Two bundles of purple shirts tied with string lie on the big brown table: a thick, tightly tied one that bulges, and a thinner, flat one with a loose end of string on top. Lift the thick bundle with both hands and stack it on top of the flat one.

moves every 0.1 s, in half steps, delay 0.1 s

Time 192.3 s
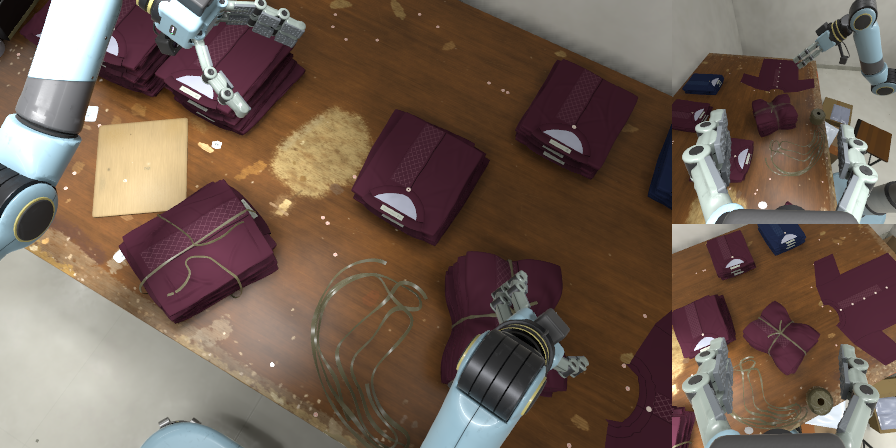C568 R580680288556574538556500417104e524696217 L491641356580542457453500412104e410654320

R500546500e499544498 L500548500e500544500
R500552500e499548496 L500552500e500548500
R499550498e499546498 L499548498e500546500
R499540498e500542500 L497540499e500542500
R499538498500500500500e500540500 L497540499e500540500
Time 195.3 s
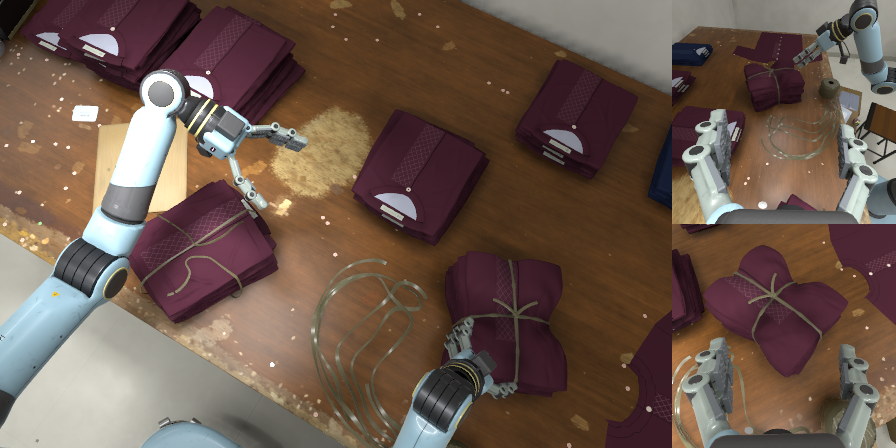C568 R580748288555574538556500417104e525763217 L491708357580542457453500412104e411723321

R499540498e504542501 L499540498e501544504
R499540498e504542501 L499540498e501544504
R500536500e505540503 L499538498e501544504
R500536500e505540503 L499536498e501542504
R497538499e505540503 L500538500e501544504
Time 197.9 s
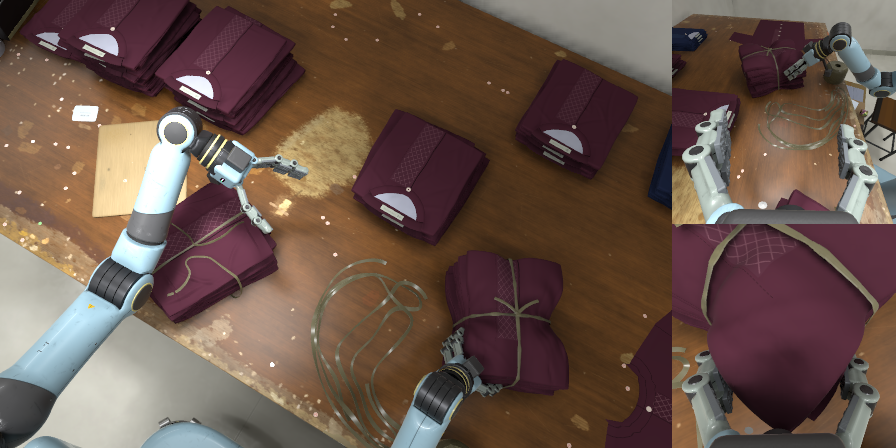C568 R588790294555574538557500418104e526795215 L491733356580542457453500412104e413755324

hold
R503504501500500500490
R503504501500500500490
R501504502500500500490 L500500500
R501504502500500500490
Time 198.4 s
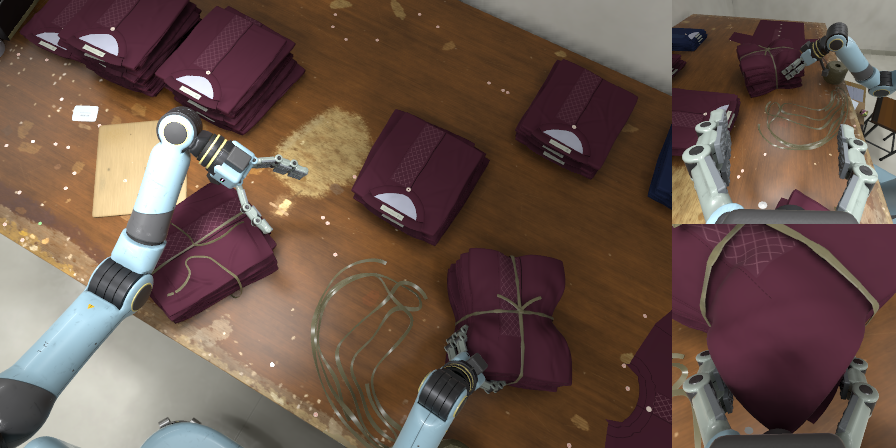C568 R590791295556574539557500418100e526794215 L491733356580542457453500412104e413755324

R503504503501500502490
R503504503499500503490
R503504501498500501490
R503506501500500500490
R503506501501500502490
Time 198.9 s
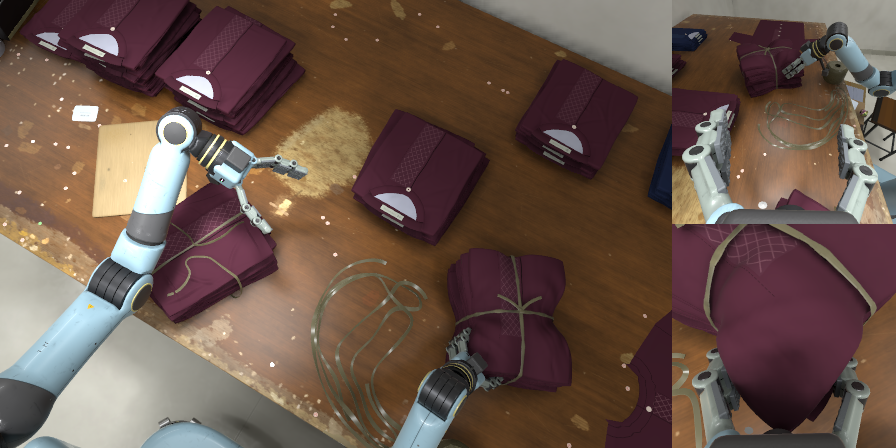C568 R589790295556574538557500418088e526794216 L491733356580542457453500412104e412755324

R503506501501500502490
R503506503501500502490
R503506503501500502490
R503506501498500501490
R503506501498500501490
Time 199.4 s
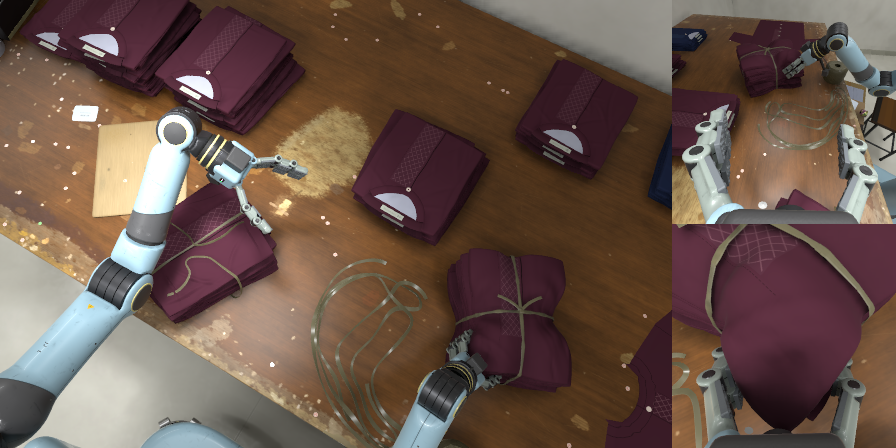C568 R589790295555574539557500418081e526794215 L491733356580542457453500412104e413755324

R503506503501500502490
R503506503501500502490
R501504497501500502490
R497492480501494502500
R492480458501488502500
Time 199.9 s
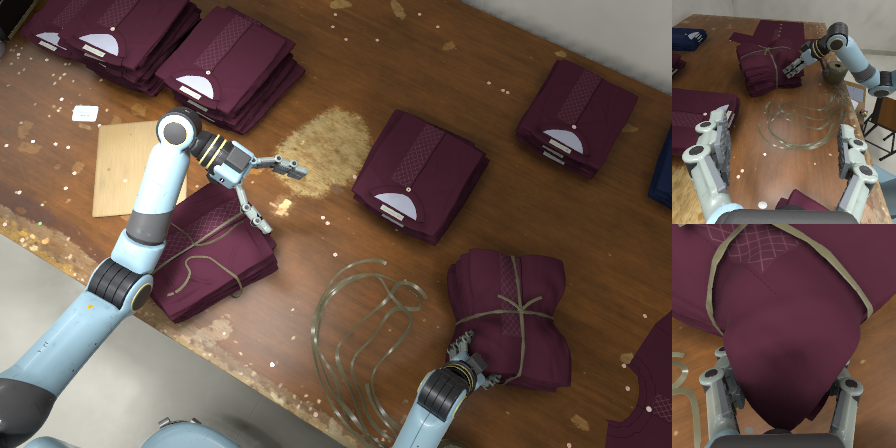C568 R589790294556574539558499418076e526794215 L491733356580542457453500412104e413755324

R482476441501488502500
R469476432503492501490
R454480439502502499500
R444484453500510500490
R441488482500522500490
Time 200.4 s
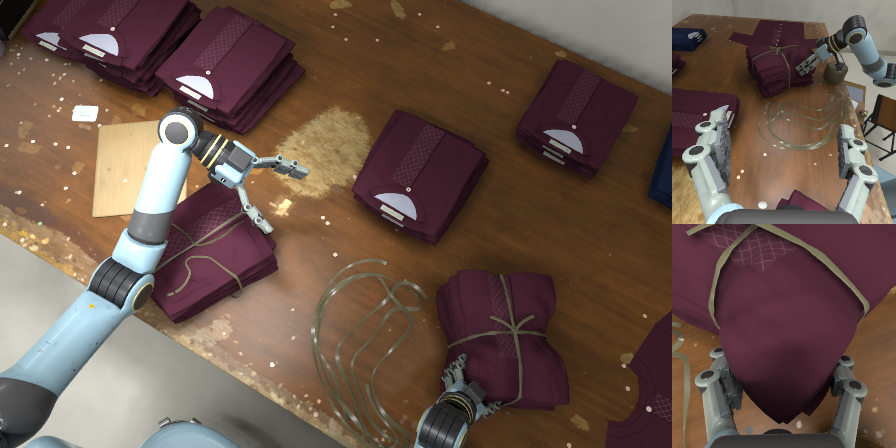C568 R584787281552574542563500423086e533793197 L491733356580542457453500412104e413755324

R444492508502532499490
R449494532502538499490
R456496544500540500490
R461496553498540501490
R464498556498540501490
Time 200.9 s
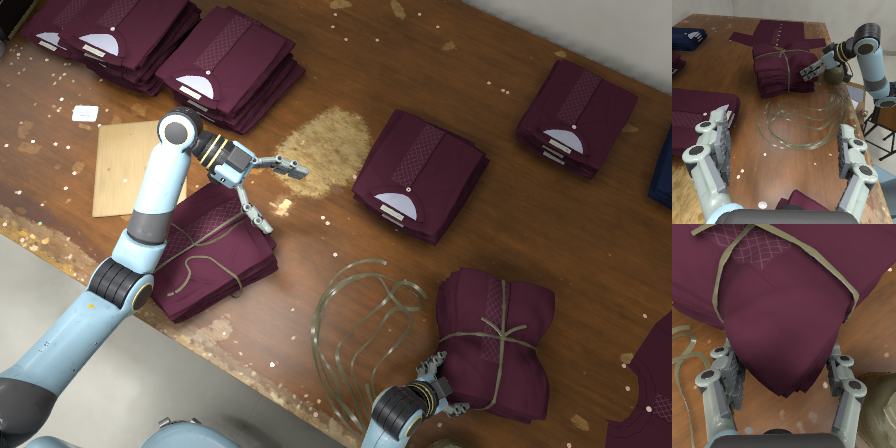C568 R571786283562574527540501408083e512802218 L491733356580542457453500412104e413755324

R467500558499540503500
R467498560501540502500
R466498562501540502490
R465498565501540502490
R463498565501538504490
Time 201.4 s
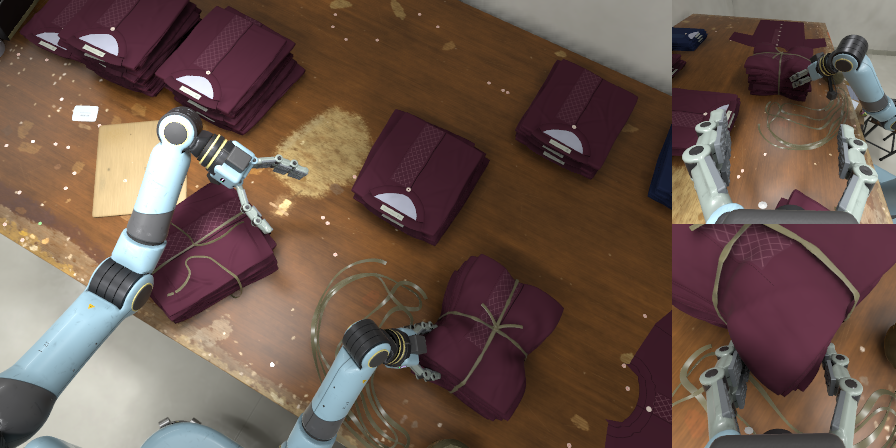C568 R562786298565576503504500400075e492793244 L491733356580542457453500412104e413755324

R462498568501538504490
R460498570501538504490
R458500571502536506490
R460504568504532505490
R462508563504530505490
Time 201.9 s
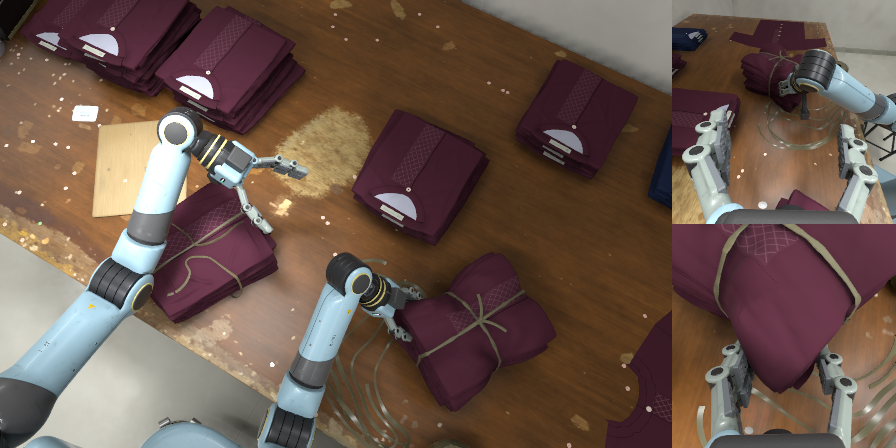C568 R553786316560577480469499405064e490776261 L491733356580542457453500412104e413755324

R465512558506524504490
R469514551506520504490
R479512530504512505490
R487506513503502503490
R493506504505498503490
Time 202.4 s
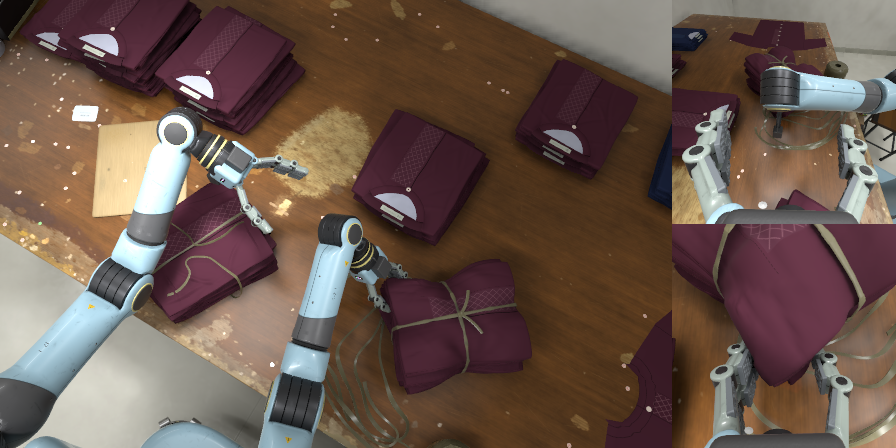C568 R545788328553579468450499414054e494754270 L491733356580542457453500412104e413755324

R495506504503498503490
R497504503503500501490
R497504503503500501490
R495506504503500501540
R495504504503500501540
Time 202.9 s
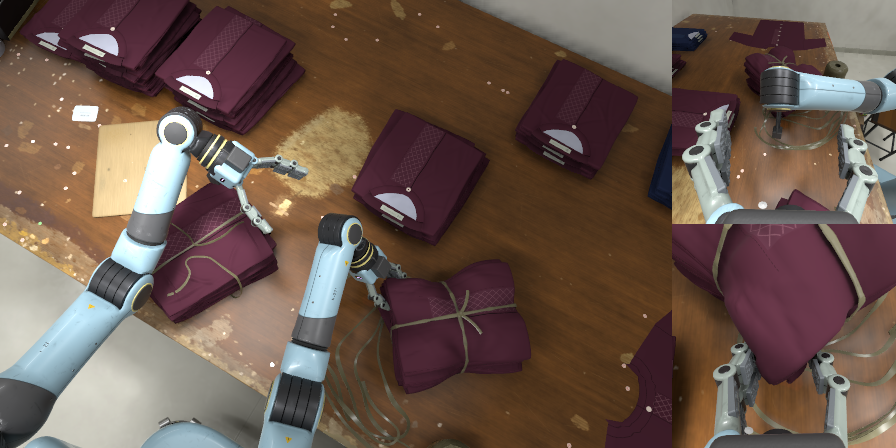C568 R545789329552579469450500413048e494755270 L491733356580542457453500412104e412755324

R493504504503500501540
R497502503500500500540
R493498504501498502500
R473490515509498514500 L499498498
R457484529517496524500
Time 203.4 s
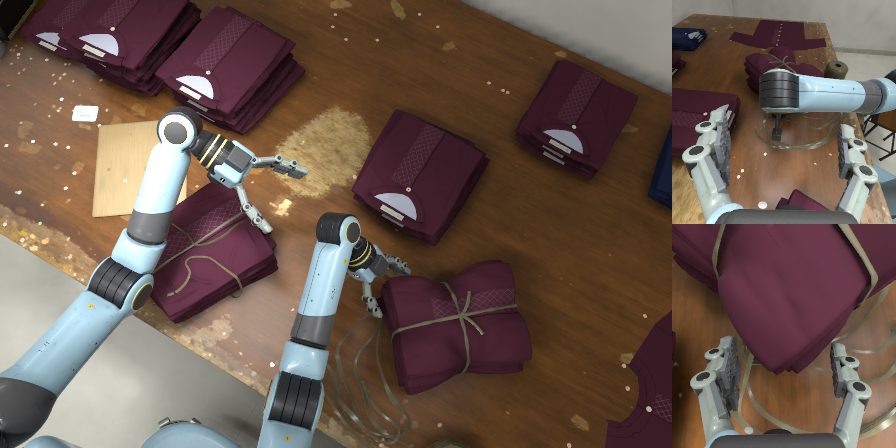C568 R544789330552580470450500413099e493754271 L491733356580542457453500412104e413755324

R469464534515488520500
R492446532513480513500
R520426527511472503500
R539416523509466495500
R547412522507464489500
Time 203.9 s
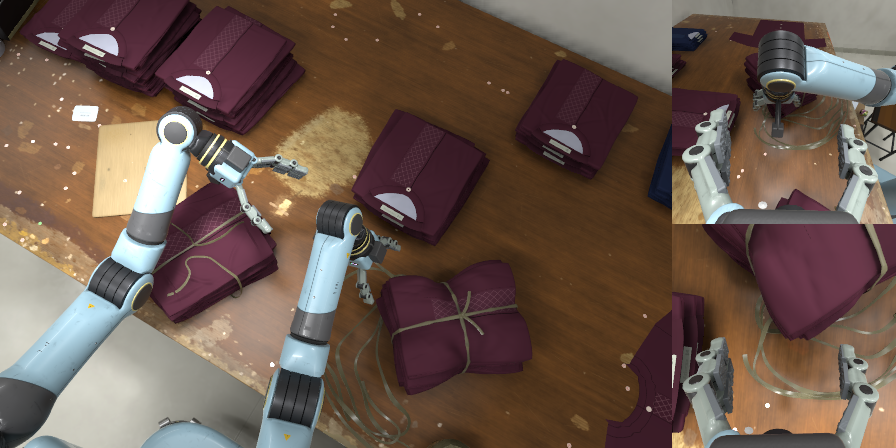C568 R539778338543589486463504407103e494750272 L491733356580542457453500412104e412755324

R547414520507462489500
R547416516507462489500
R548420511507464489500
R547428507509464489500
R546434504509462489500 L503502497
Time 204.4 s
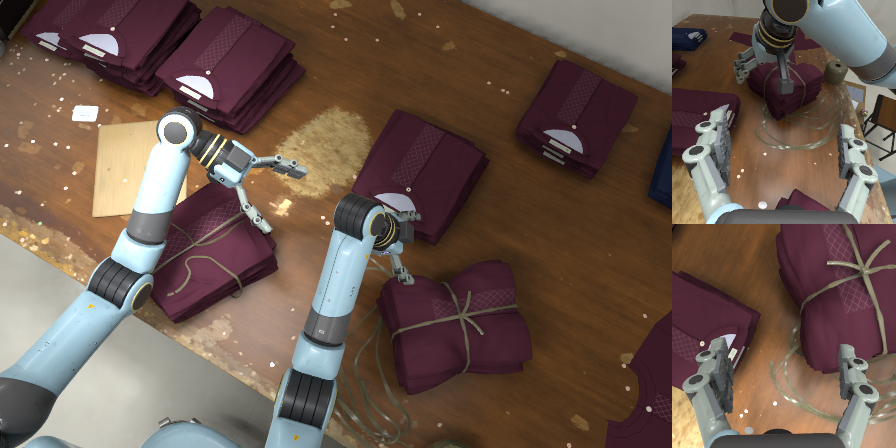C568 R552756343552585509498511401103e499745271 L491733356580542457453500412104e412755324

R544444498507462489500 L515520489500504500500
R544450492507464489500 L528538482499506503500
R543462483507464489500 L535548478499506503500
R542472475508462491500 L535548478501506502500
R543484464508462493500 L535548478501506502500
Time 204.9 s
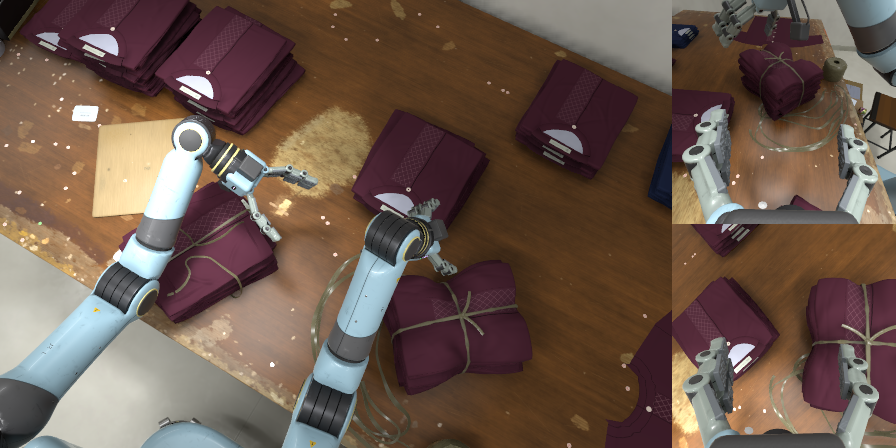C568 R564741342553579533533516407103e508748268 L496740353578543454450499414104e415757321

R544494456510464492500 L535548478501506502500
R544506447508464493500 L535548478503506501500
R543514441508462493500 L533548478504508501500
R545518439508462493500 L533546478504508501500
R546520436508464493500 L535548478503506501500
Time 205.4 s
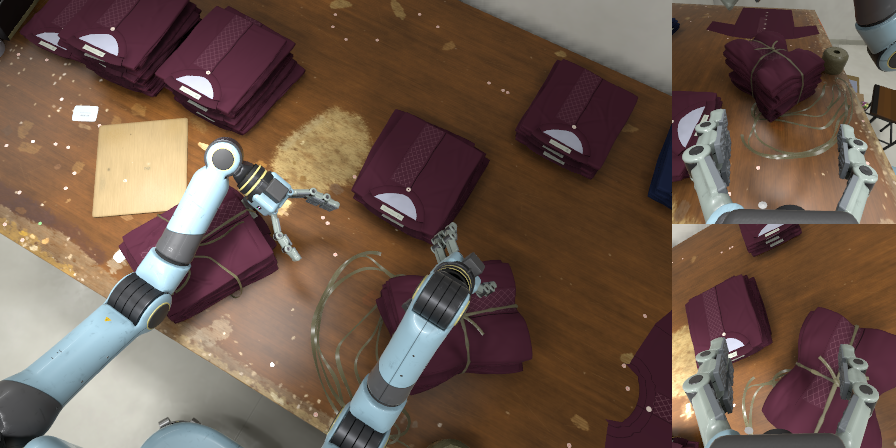C568 R576741330542572555564519426103e524761255 L505753348574544450444500417104e421760317

R545518439508464493500 L535548480502504499500
R543518441509462495500 L533548480501500497500
R543518446507462496500 L533548480499496498500
R542516450506462494500 L533548480497492499500
R538516456508462493500 L533546480497490497500
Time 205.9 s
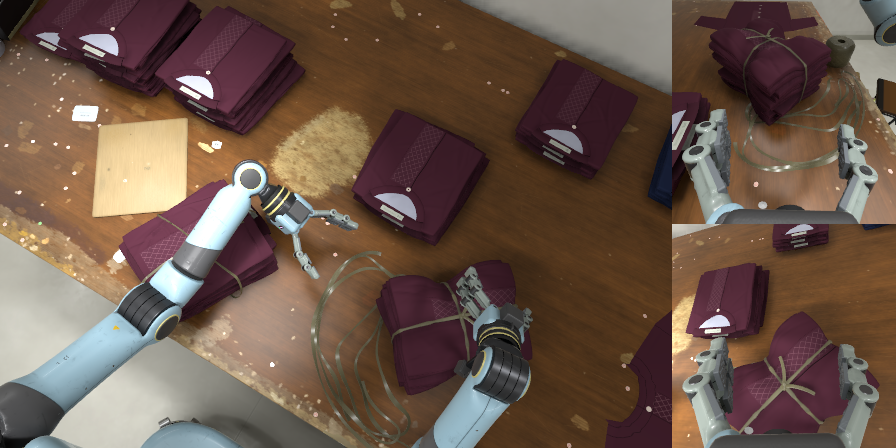C568 R588746315525565572587518454103e542768229 L515767343573544448442501419104e425762312

R534520457509462495500 L532546481497488497500
R531524460508462493500 L525534485497490497500
R528528459508462493500 L515520493497492497500
R525534460508464493500 L506508498
R522540459508464493500 L501502497
